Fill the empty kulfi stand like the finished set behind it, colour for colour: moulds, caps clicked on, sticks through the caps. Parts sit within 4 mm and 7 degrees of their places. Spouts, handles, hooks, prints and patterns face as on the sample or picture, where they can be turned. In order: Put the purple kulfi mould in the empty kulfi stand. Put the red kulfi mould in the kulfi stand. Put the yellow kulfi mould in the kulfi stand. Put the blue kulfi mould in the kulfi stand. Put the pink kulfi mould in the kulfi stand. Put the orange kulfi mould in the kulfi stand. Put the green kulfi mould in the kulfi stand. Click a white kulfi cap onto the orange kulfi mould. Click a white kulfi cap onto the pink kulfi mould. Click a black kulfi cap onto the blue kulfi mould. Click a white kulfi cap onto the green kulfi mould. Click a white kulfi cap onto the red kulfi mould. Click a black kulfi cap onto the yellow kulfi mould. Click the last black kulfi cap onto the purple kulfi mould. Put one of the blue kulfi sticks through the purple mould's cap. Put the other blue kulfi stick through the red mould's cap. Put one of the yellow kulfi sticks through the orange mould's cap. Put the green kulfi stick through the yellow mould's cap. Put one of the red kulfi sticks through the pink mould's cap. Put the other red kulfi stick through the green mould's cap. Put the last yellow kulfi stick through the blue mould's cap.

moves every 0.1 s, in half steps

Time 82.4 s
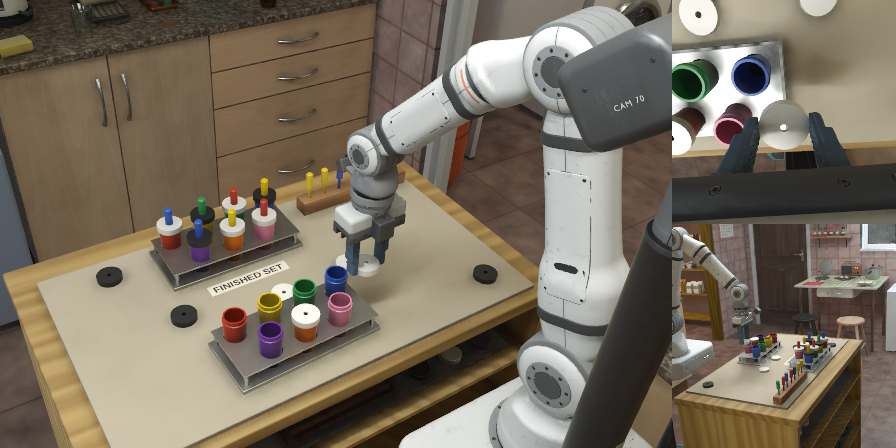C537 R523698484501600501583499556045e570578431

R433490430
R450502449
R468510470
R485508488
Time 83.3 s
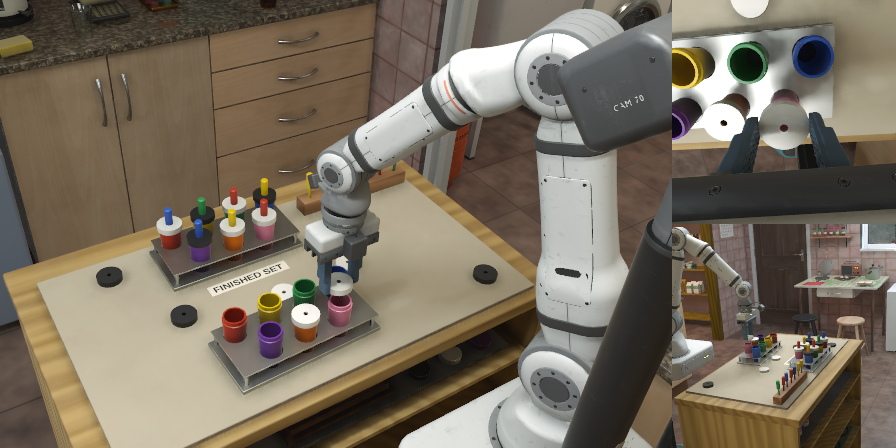C537 R512699472500600500583500556045e567578429

R507530492
R502528494
R501524498
R500516500
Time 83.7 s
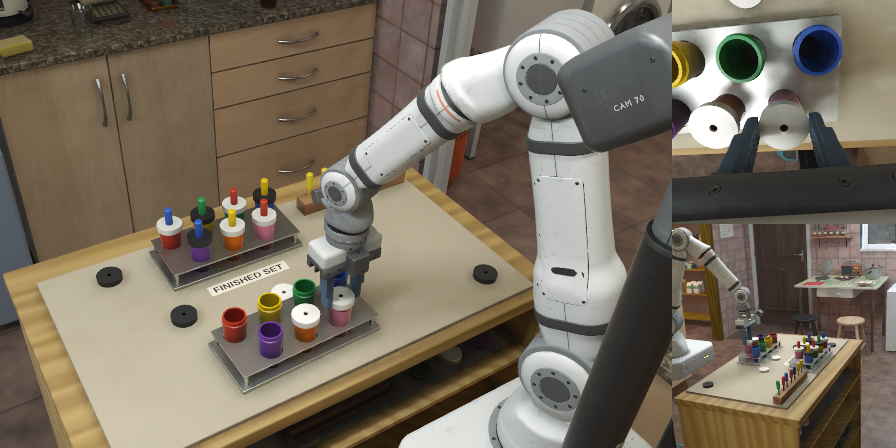C537 R513706470499600501583500556045e564579431

R500510500
R500508500499500502510
R500506500499500502507
R500504500500500500500
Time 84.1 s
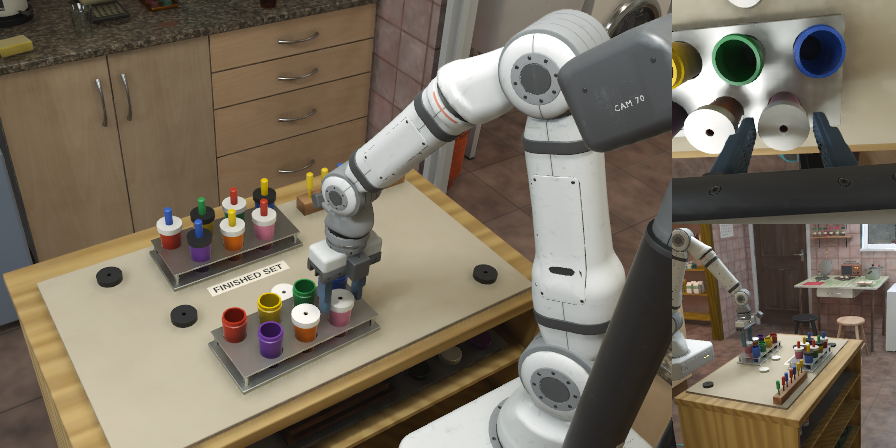C537 R513708470499600500583501556055e563579431

hold
hold
hold
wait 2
R500486500
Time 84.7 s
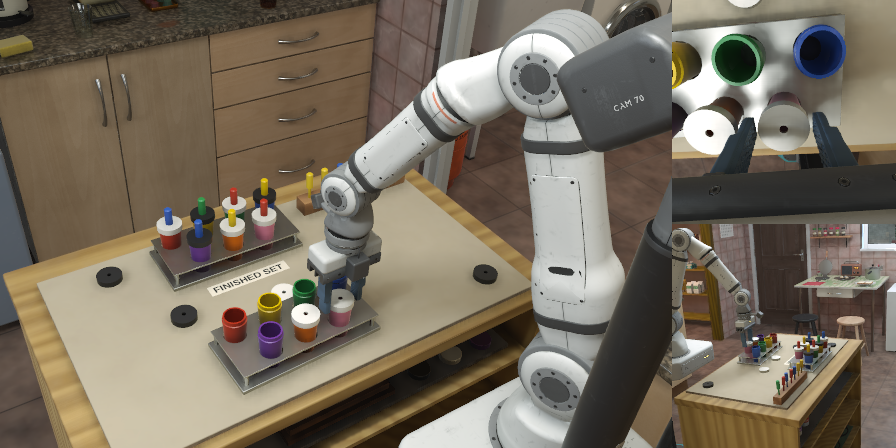C537 R513707470499600501583501556052e563579431

R500474500
R501478498
R500490500499500497500
R500496500
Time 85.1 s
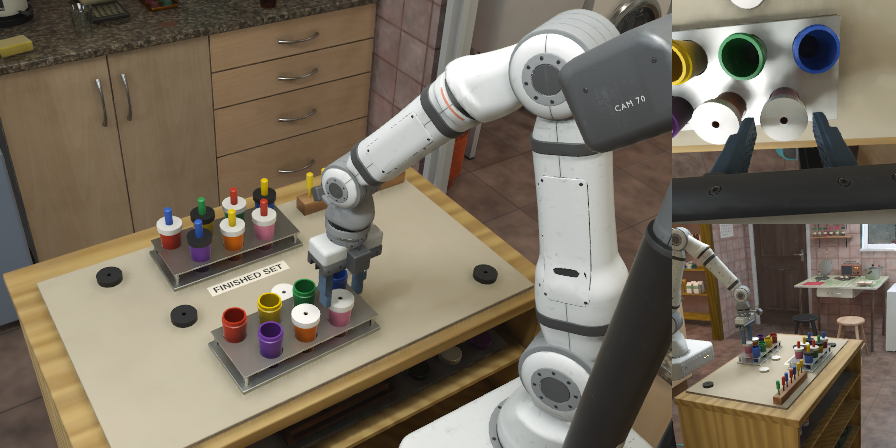C537 R513704470499600500583500556052e565578430

hold
hold
R500500500500500500478
hold
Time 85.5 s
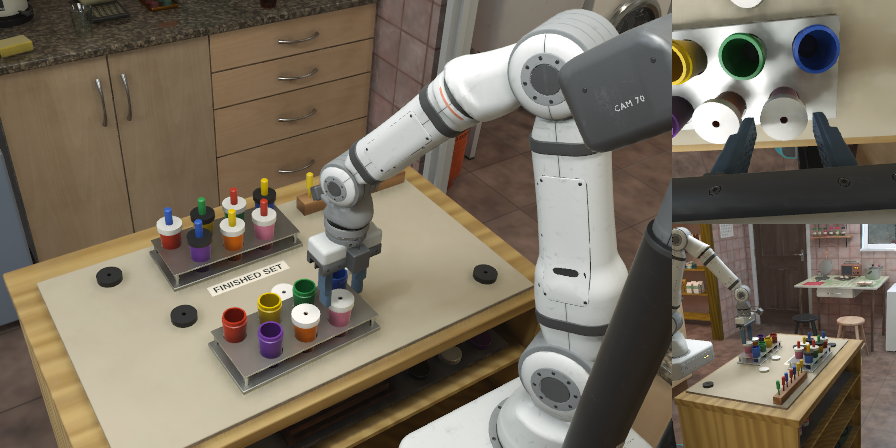C537 R513703470500600500583500556052e565578430

hold
hold
hold
hold
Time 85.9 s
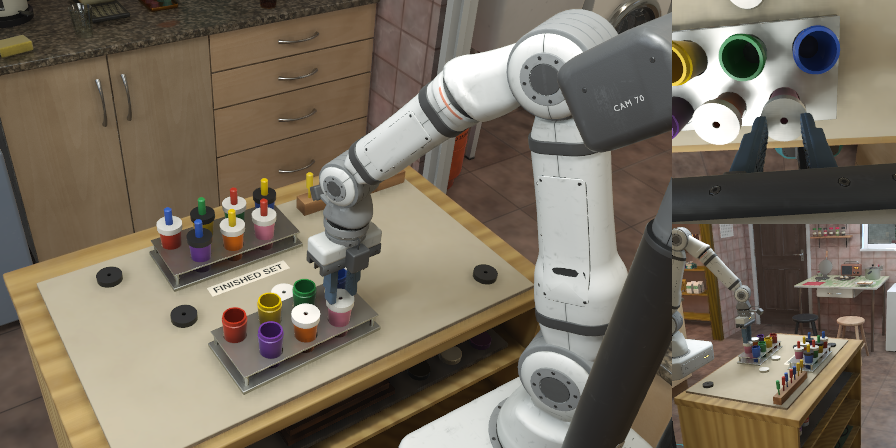C537 R513703470500600500583500556030e565578430

R500502500
R500506500
R500512500
R500516500
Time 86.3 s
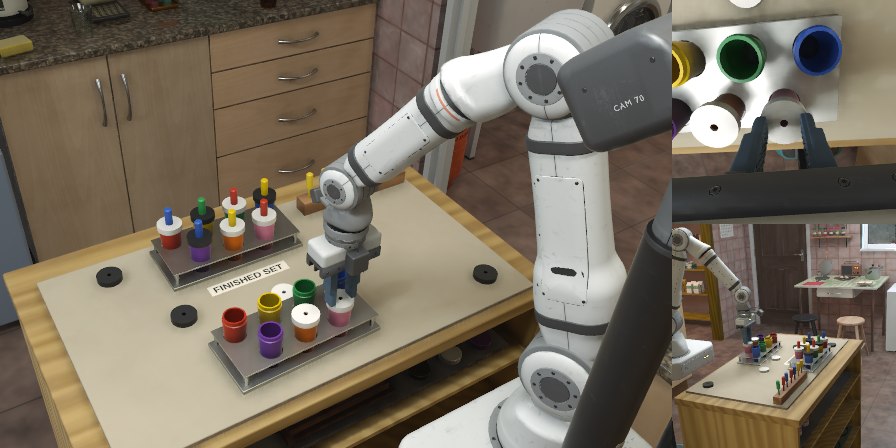C537 R513705470500600500583500556030e564579430

R500520500
R500528500
R500532500
R501532498
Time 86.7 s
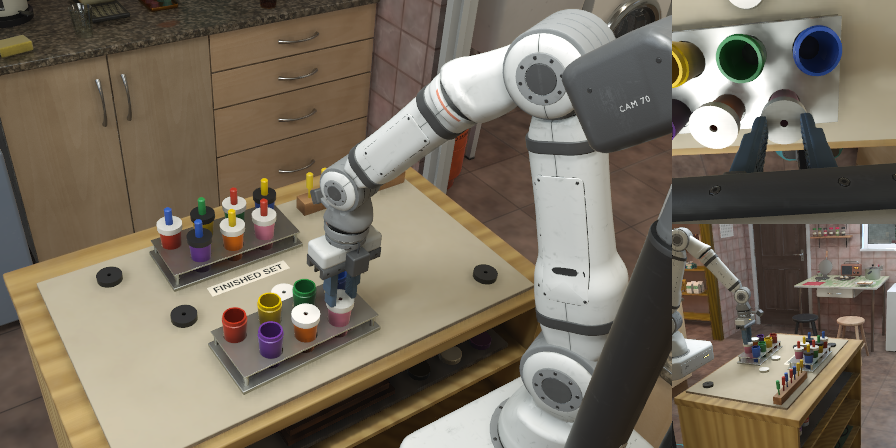C537 R513705470500600501583500556030e564579431

hold
hold
R500516500
R502498501
R508482503
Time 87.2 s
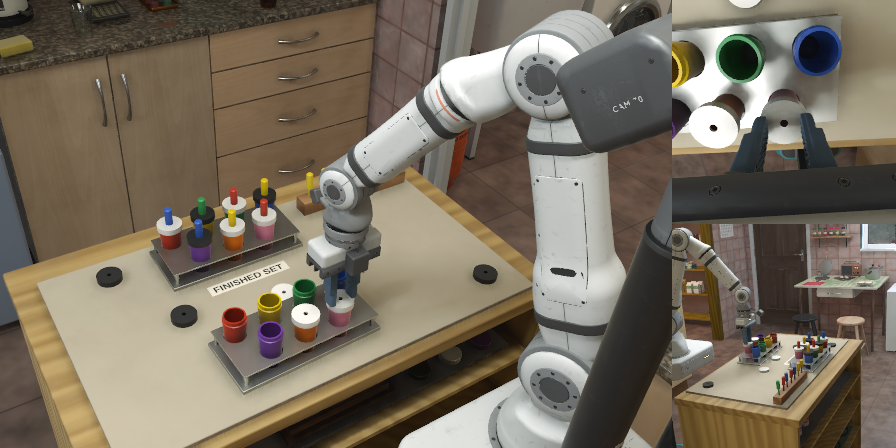C537 R513705470500600500583500556030e564579430

R520470509
R543472523
R565486540500500500530
R582500550
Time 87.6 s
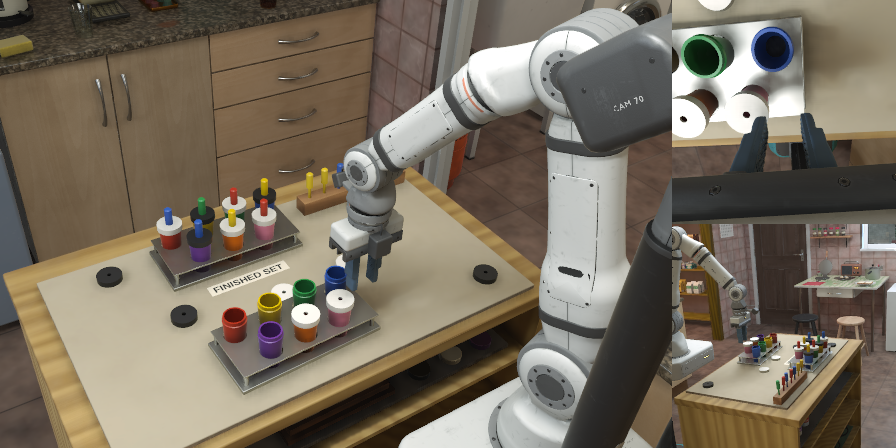C537 R522700475500600500583500556030e571577428

R590510553
R591516555
R593522556
R593526554
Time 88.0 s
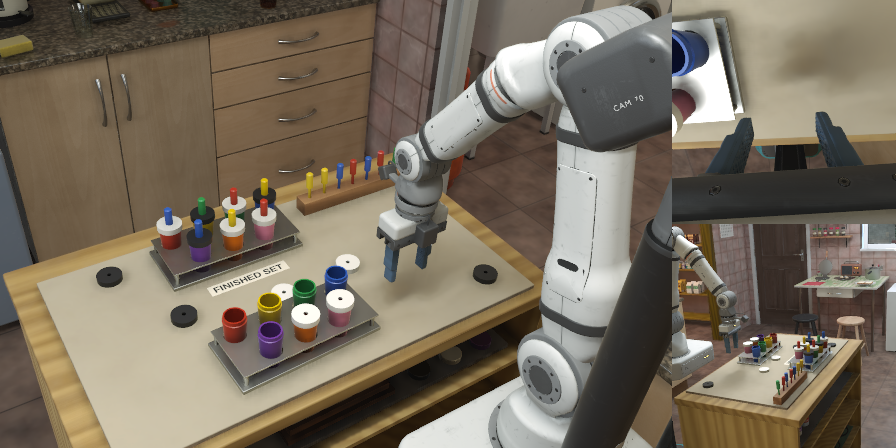C537 R543704488499600499583501556060e575577432

R591526555
R591528555
R591530555
R592530553
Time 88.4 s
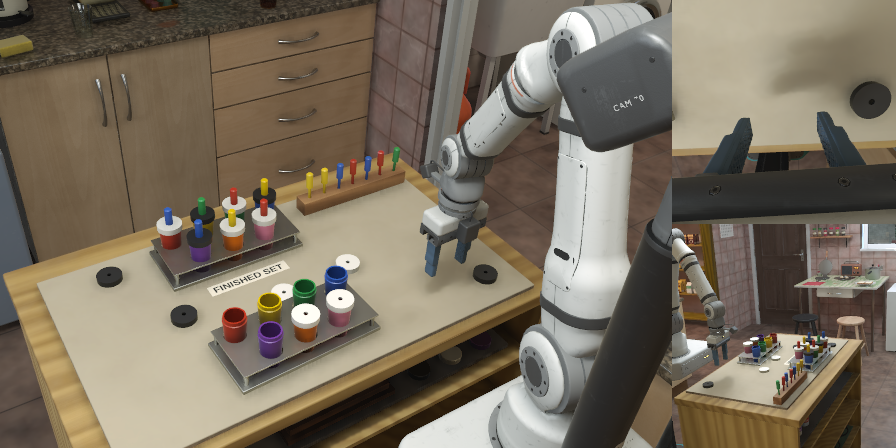C537 R563710499499600499583501556060e578579440

R592528553
R588528552501500496500
R580528549
R558526535
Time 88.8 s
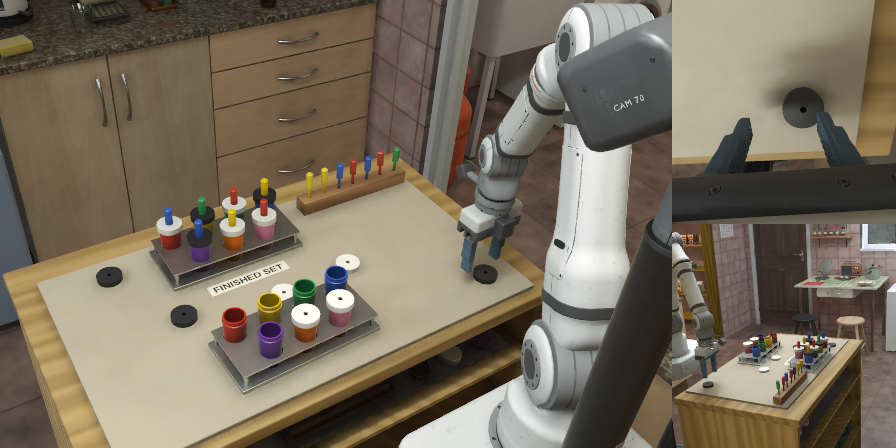C537 R580716509500600499583501556060e583582451

R537522521
R516514510
hold
R499500502
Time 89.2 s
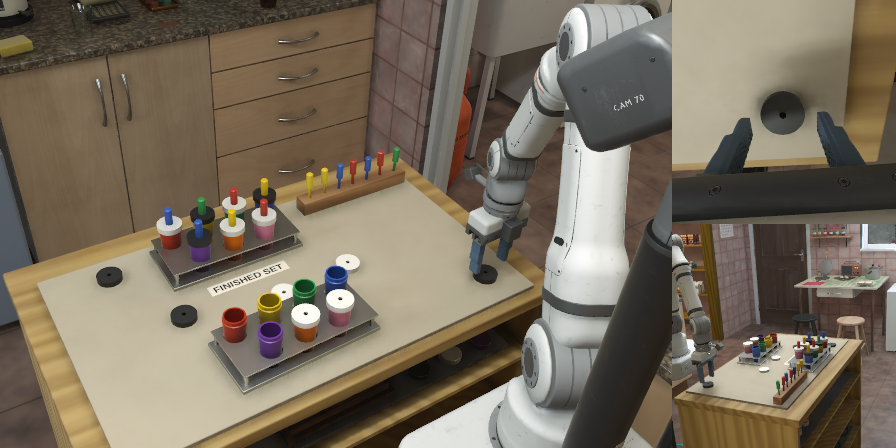C537 R583718511500600500583500556060e585584456

hold
R500502500
R498516499
R498532499
R498534499
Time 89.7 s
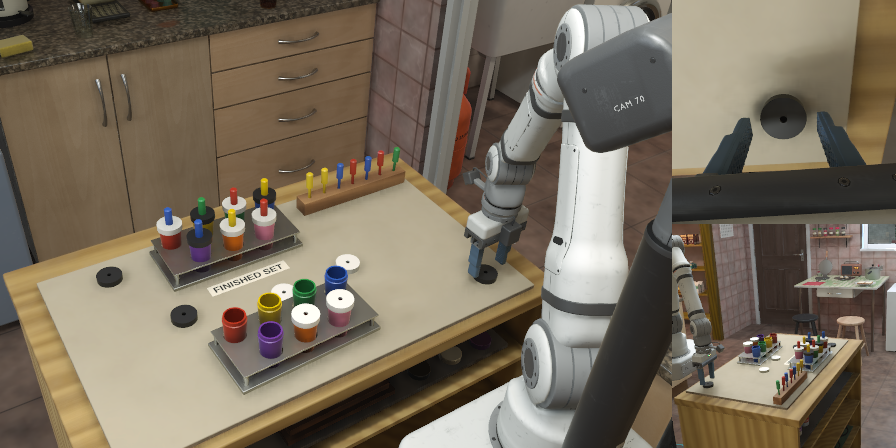C537 R583720511500600500583500556060e585586459

R500524500500500500460
R501512498500500500460
R501506498500500500460
R500502500500500500460
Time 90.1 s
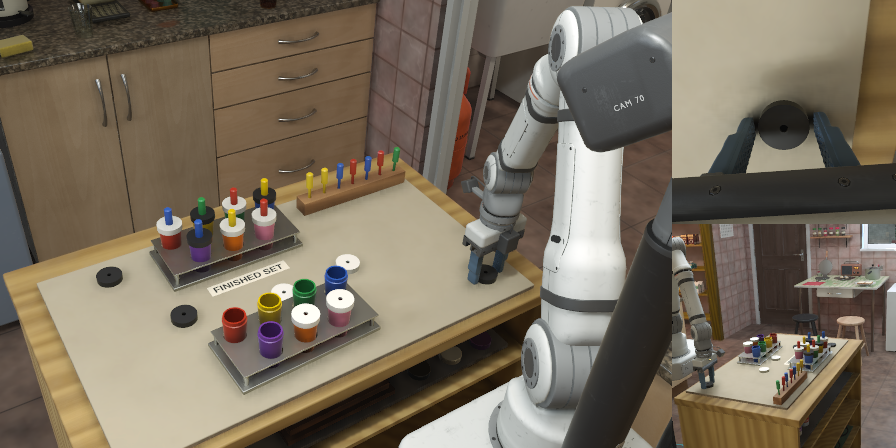C537 R583725511500600500583500556050e585587461

R500500500500500500460
R500500500500500500490
R500500500500500500490
R500500500500500500490
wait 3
R498490499
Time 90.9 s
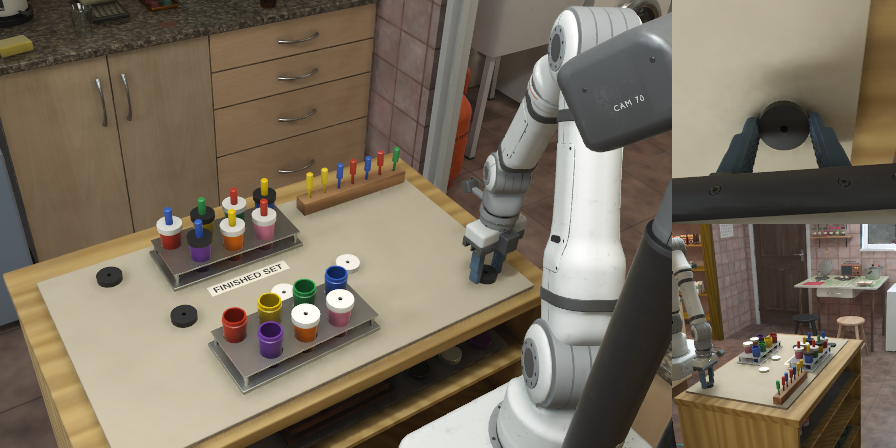C537 R583725511500600500583500556045e585587462

R491480497
R468476489
R445474483
R423470477
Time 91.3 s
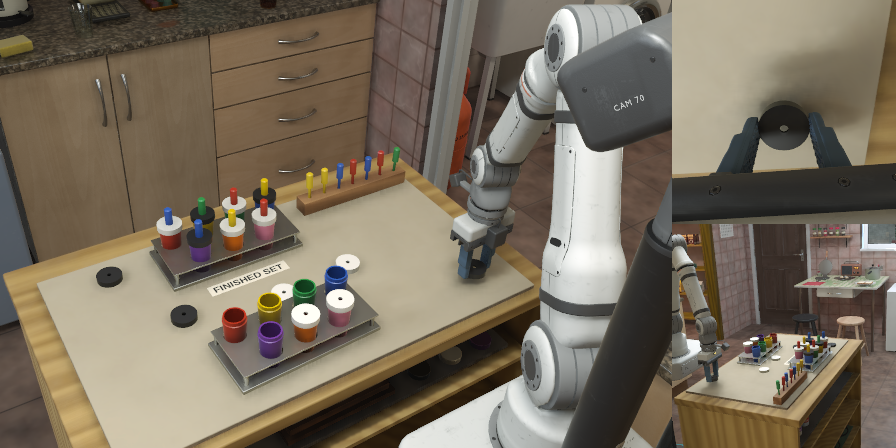C537 R574720508501600500583499556045e582585456

R410466473
R404464471501500503500
R402464470
R404462471
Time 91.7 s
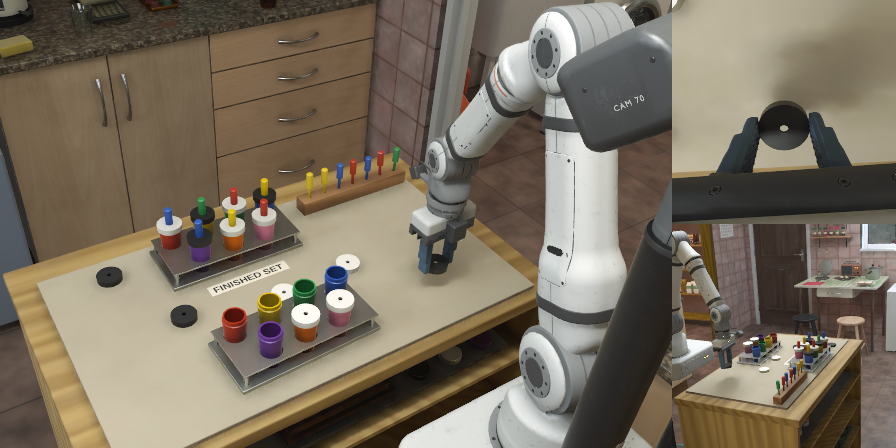C537 R557713503501600501583499556045e575581447

R404462471
R404462471
R402462470
R402464470
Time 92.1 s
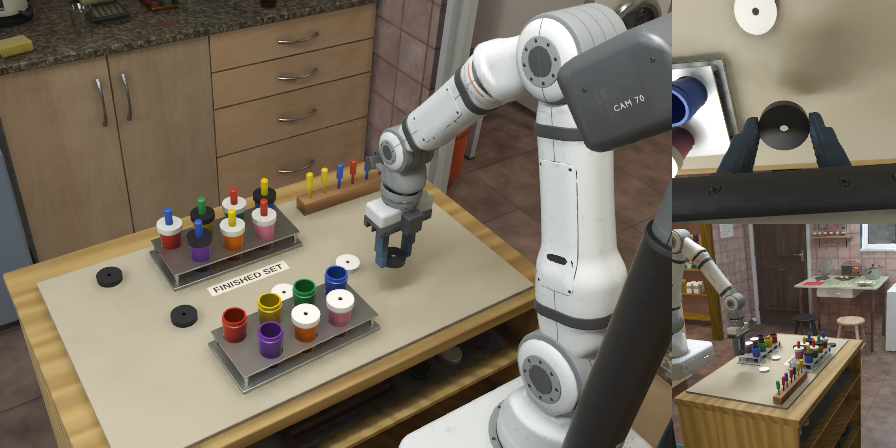C537 R534704496501600501583499556045e570580440

R402468470
R406472471
R412478473497500501500
R431488478
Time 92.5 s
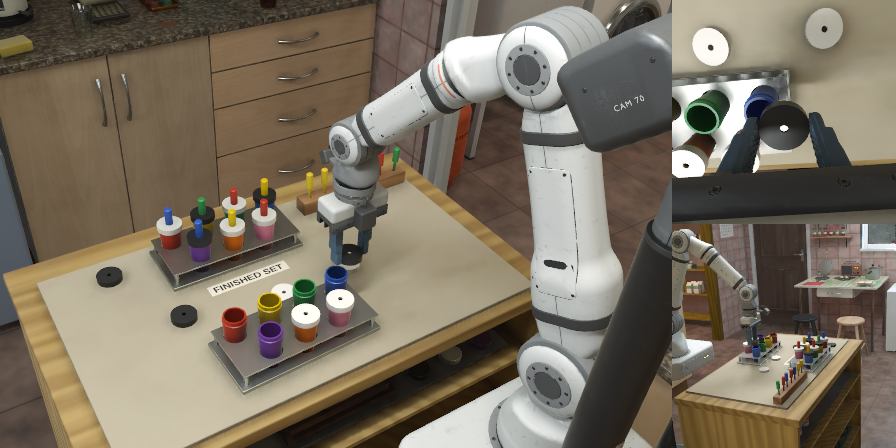C537 R515699490501600500583499556045e564580438

R454496486499500502500
R479498495
R494500498
R500500500
R500500500
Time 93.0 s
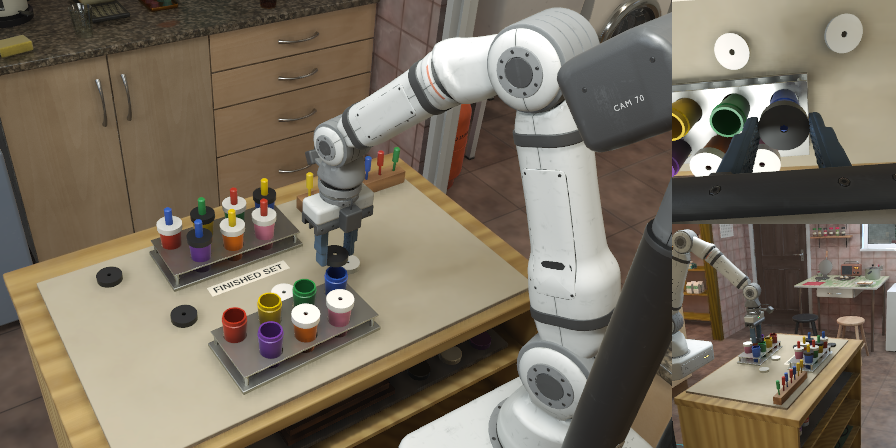C537 R510699489500600500583500556045e562581438

R501502498
R504512495
R508524490
R507530492
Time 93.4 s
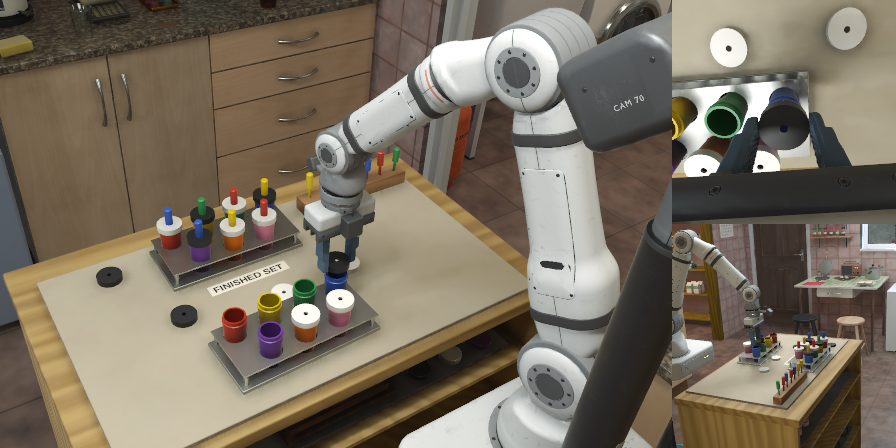C537 R511701488500600500583500556045e561581438

R504528495
R501522498
R500516500
R500512500
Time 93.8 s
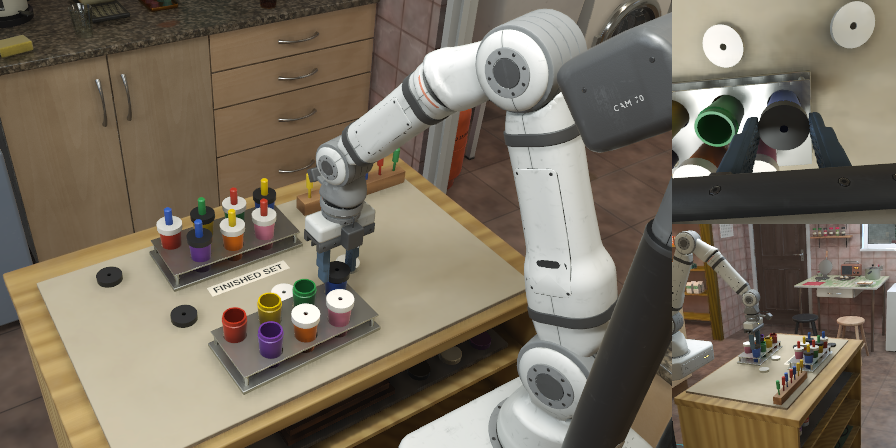C537 R512707487500600500583500556045e559582440

R500508500498500499510
R500504500498500499507
hold
hold
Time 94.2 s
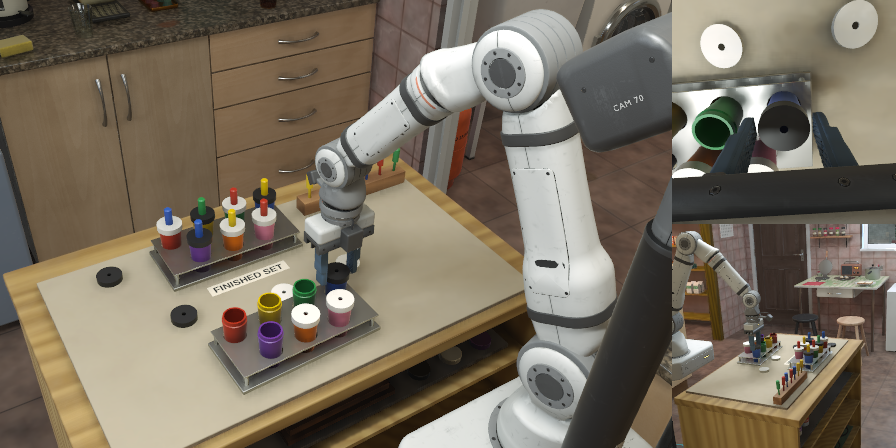C537 R512708487500600499583500556052e559583441

hold
hold
R500484500
R500472500
R501478498502500501500
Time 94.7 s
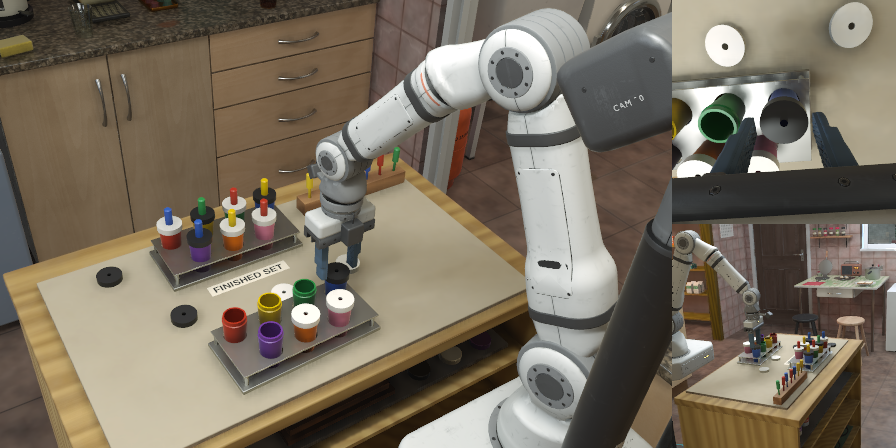C537 R512704487500600499583500556052e560582439

R501490498
R500498500
hold
R500500500500500500478
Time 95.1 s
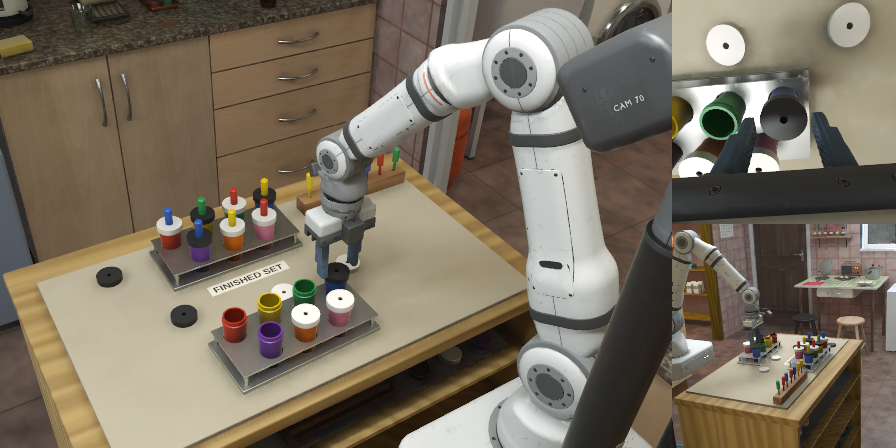C537 R512703487500600500583500556052e561582439

hold
hold
hold
hold
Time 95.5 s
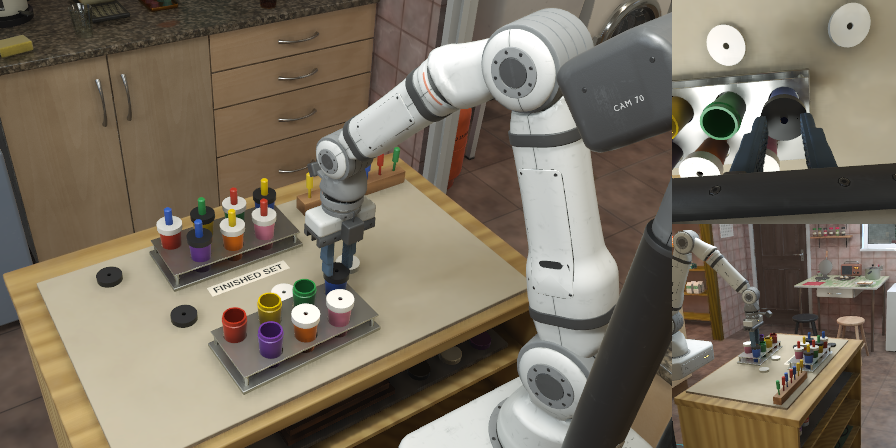C537 R512703487500600500583500556030e561582439

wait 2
R500506500
R500512500
R500518500
R502518501
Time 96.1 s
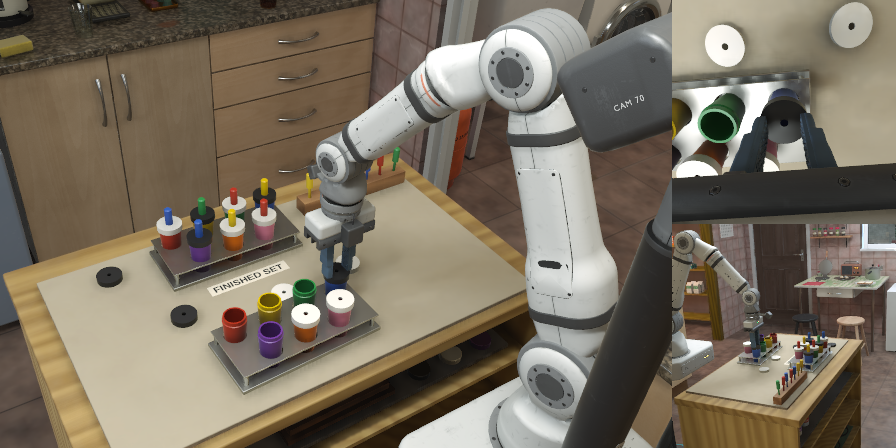C537 R512705487500600500583500556030e560582439

R502526501
R500532500
R502532501
hold
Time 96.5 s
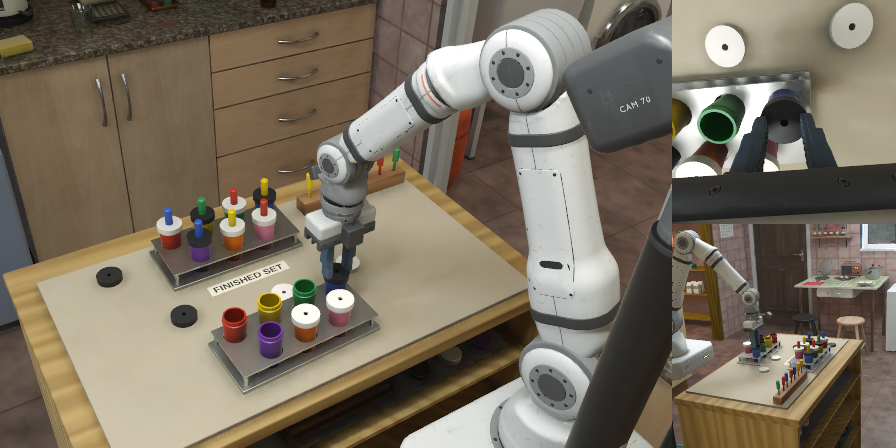C537 R512705487499600501583500556030e560582440

hold
R502514501
R501496503
R504482512
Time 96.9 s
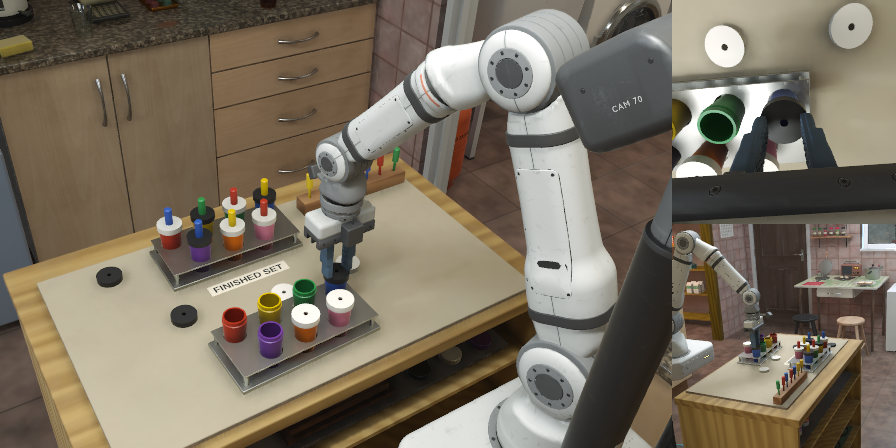C537 R512704488500600500583500556030e560582439

R509472529
R514474562
R519486591500500500530
R521508598
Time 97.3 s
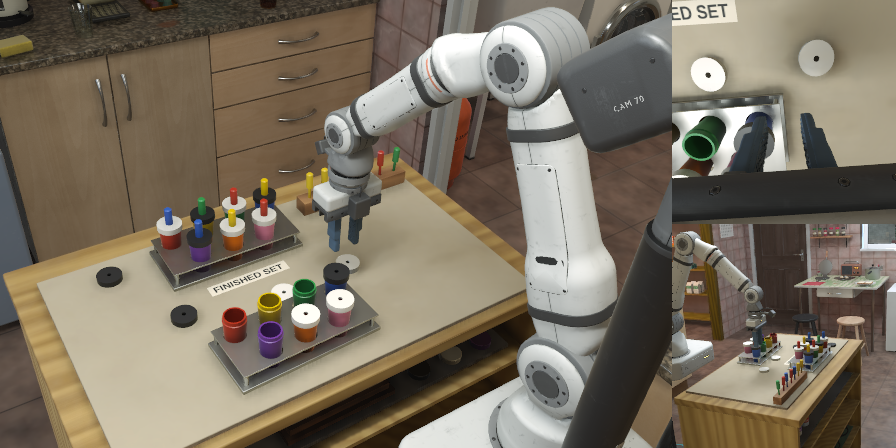C537 R514700499500600500583500556030e561583444

R518528587
R514556564
R509576541
R505570521
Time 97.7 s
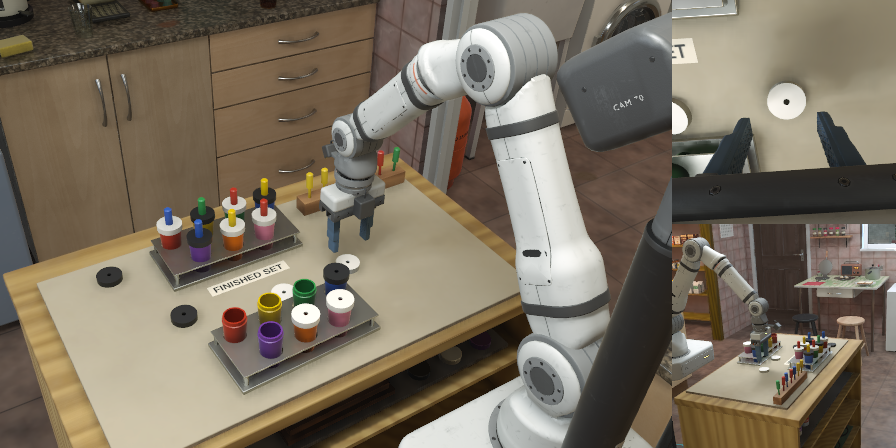C537 R518713514500600499583500556060e557590457

R502552507
R502528501
hold
R500500500
hold
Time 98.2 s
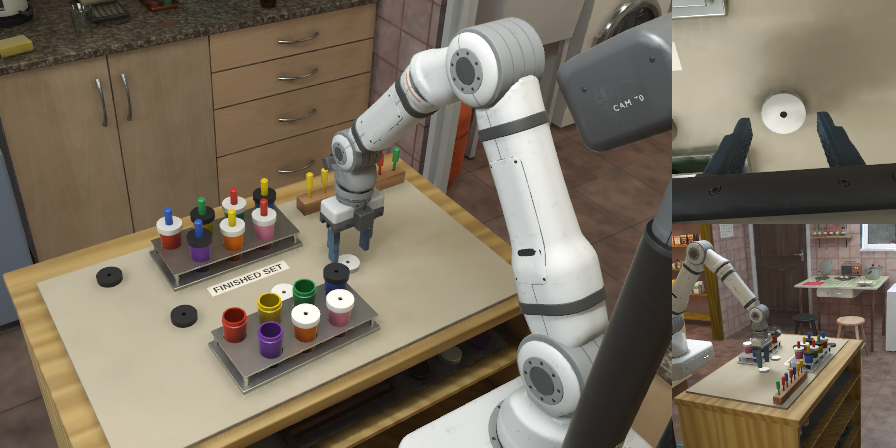C537 R518718515500600500583500556060e555593460

R500502500
R500516500
R501532498
R500534500
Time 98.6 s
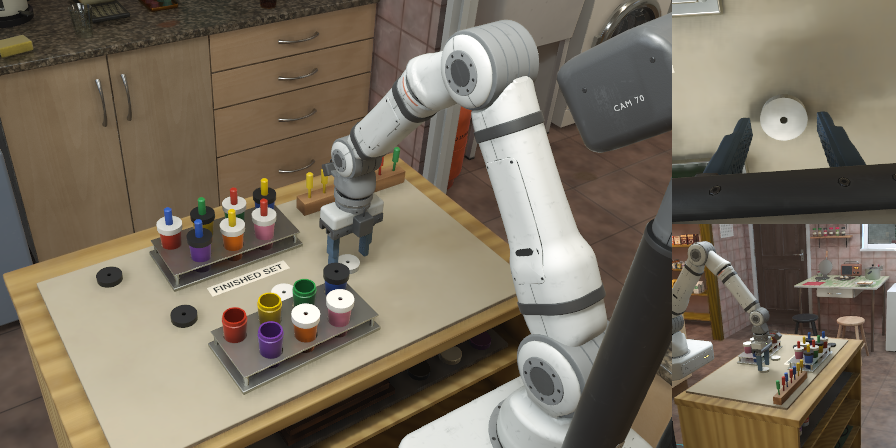C537 R518723515500600500583500556060e553594462

R500524500500500500460
R500514500500500500460
R501506498500500500460
R500502500500500500460
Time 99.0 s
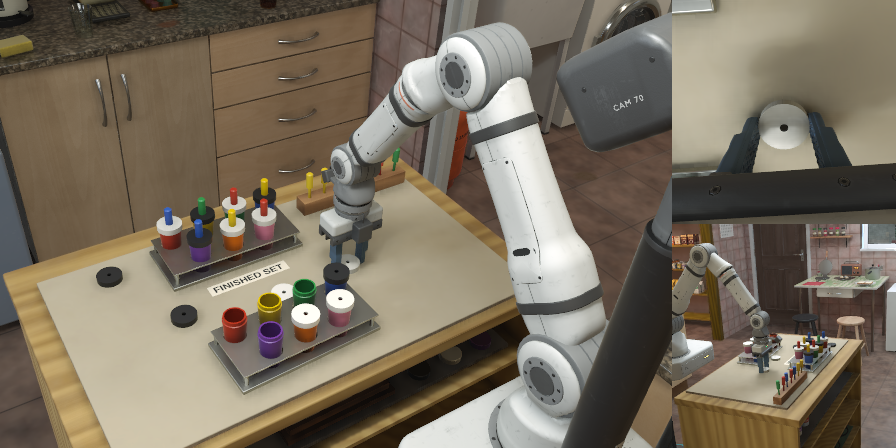C537 R518725515500600500583500556045e552596464

R500500500500500500490
R500500500500500500490
R500500500500500500490
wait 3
R500484500
R501464498
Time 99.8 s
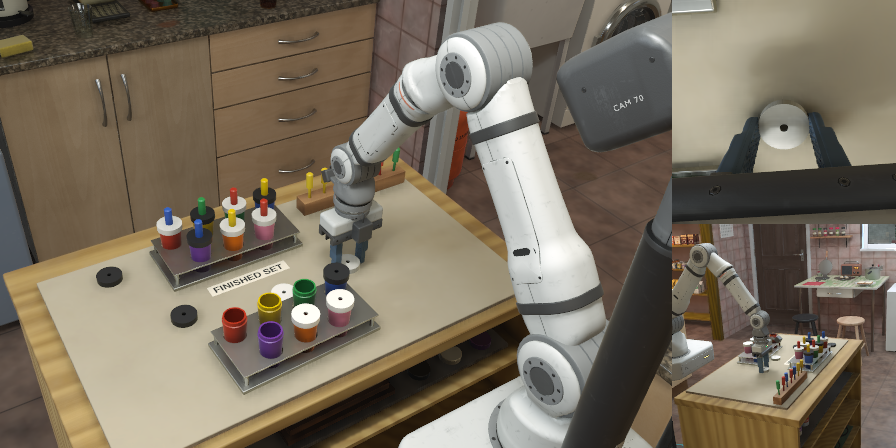C537 R518724515500600500583500556045e552595463

R498436493
R492420487
R484416473
R478424460
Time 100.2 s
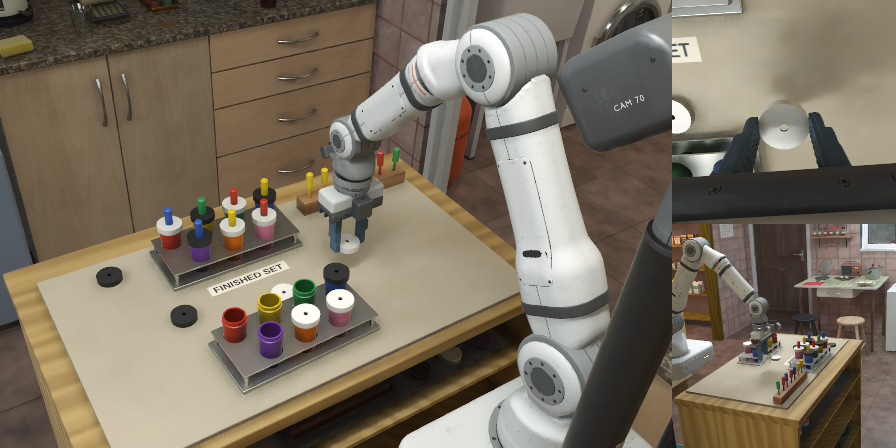C537 R516709512500600500583500556045e557589454

R467440442
R459456429
R453474418
R449486414
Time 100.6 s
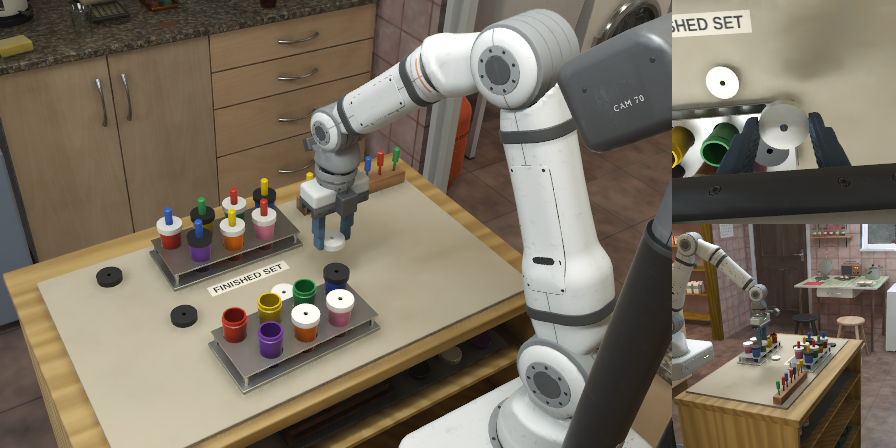C537 R508699498500600500583500556045e559584443

R451494417
R455500423
R465502441
R479504463
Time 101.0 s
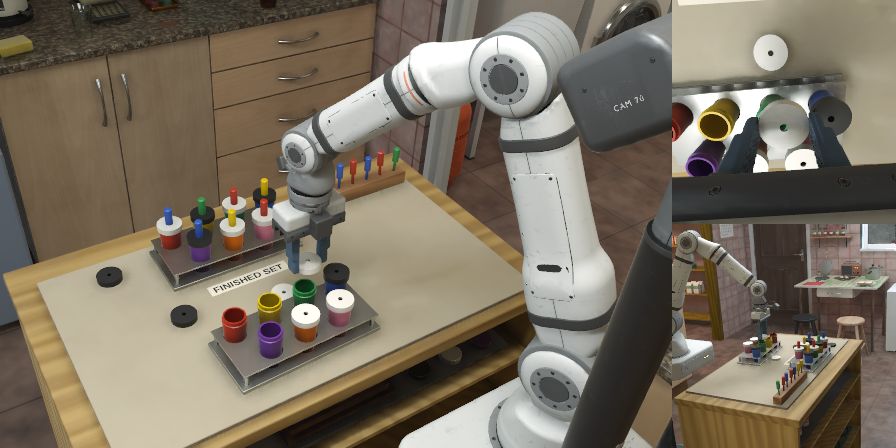C537 R498698482501600500583499556045e557582436

R491504484
R498502495
hold
hold
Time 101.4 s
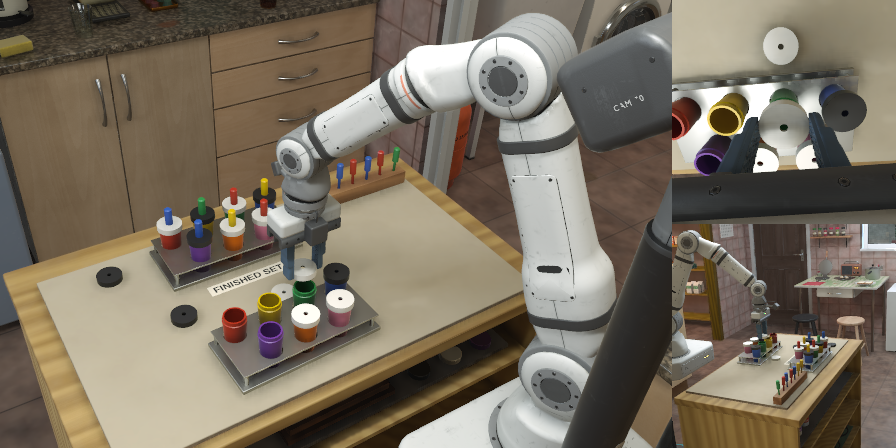C537 R497699480500600500583500556045e556582436

R504512495501500503500
R506524489
R504528489
R502528494
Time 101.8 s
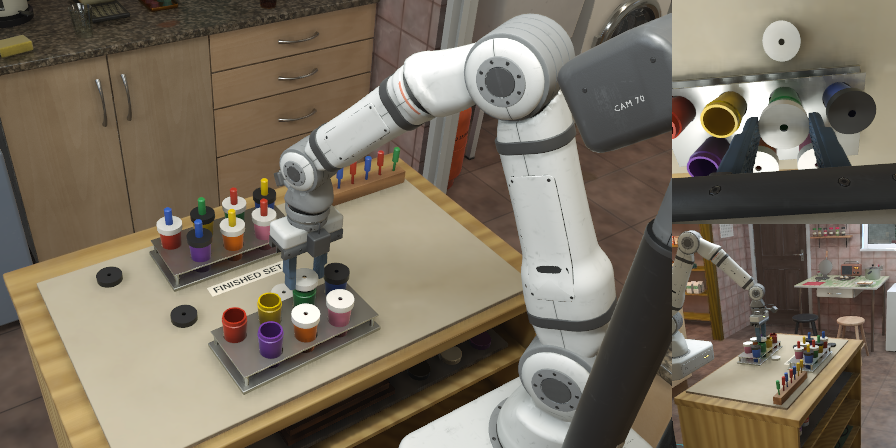C537 R498703478499600500583500556045e555583436

R501524498
R502516501
R502510501
R500508500502500501510
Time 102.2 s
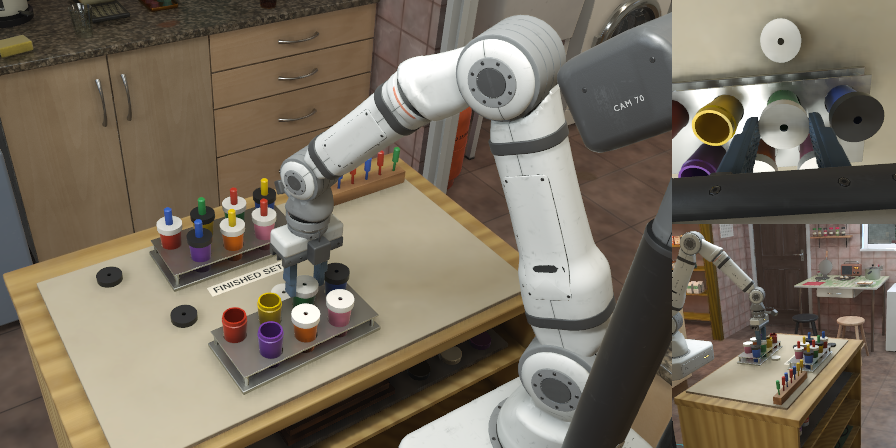C537 R498707478499600501583500556045e553584437

R500504500502500501507
hold
R500504500
hold
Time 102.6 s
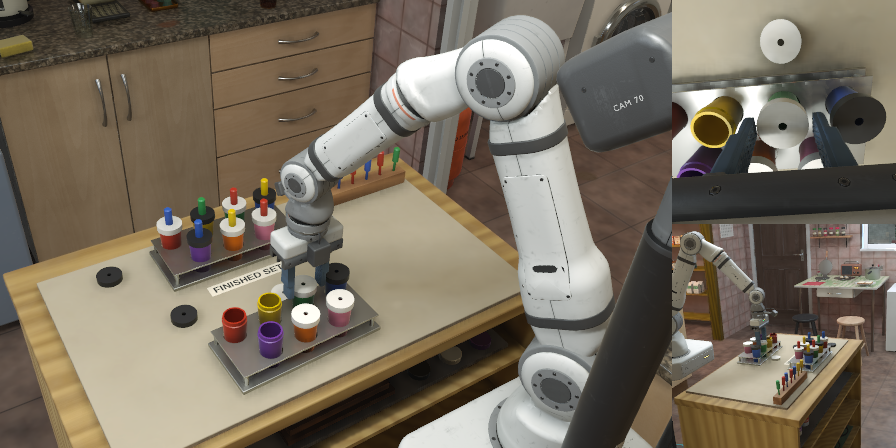C537 R498707478499600501583500556052e553584437

hold
hold
R500486500
R500474500
R499478502498500499500
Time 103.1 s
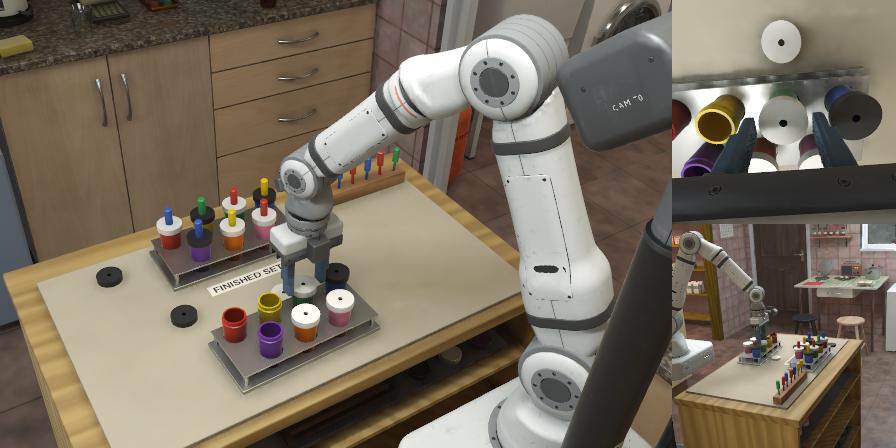C537 R498705478499600501583500556052e555583436

R497490503
R497498503499500497500
hold
hold
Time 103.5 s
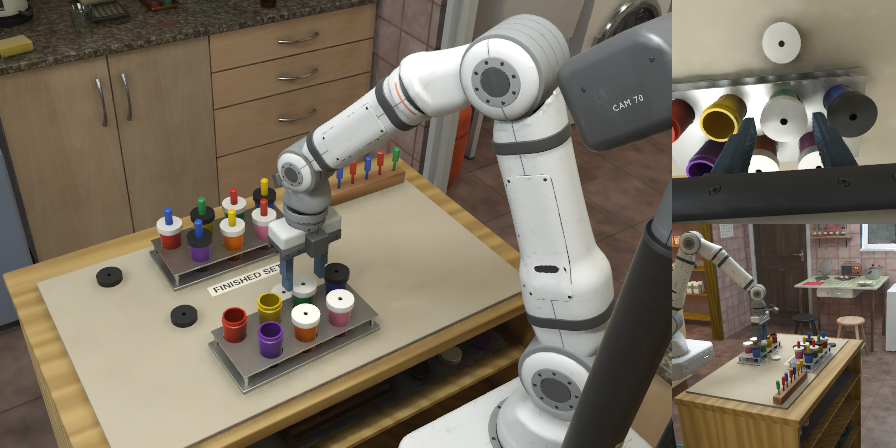C537 R498703478500600500583500556052e554583437

R500500500500500500478
hold
hold
hold
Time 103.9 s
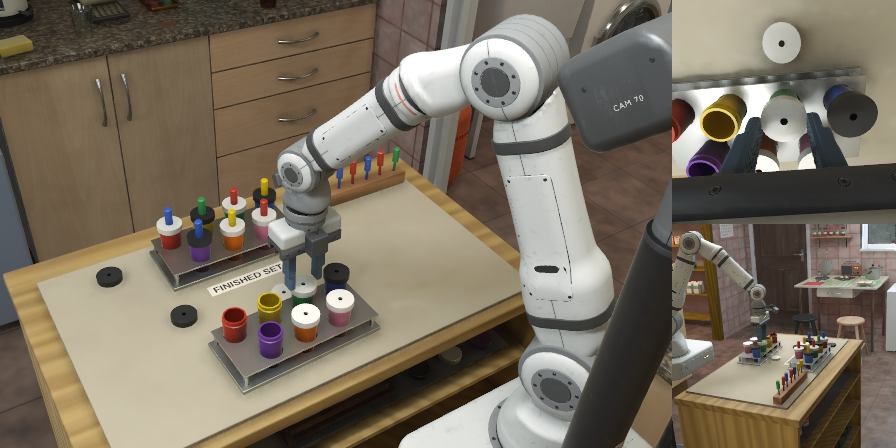C537 R498703478500600500583500556037e554583437

hold
hold
hold
R500506500
R500512500
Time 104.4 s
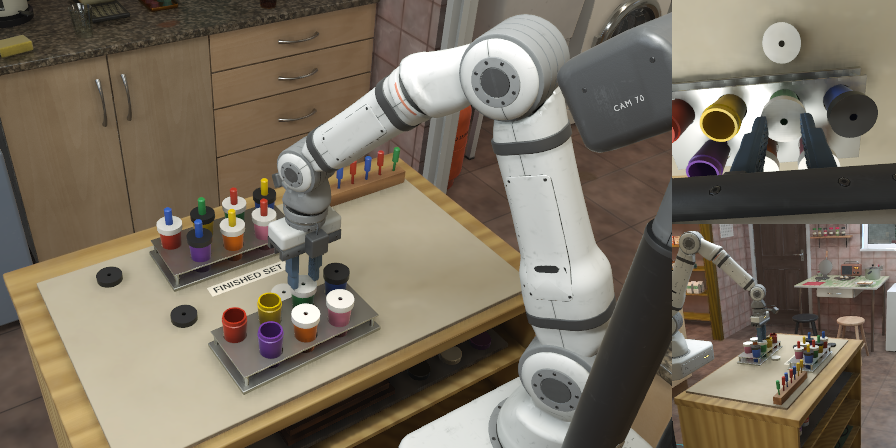C537 R498704478500600500583500556030e554583437

R500516500
R500518500
R500526500
R500530500
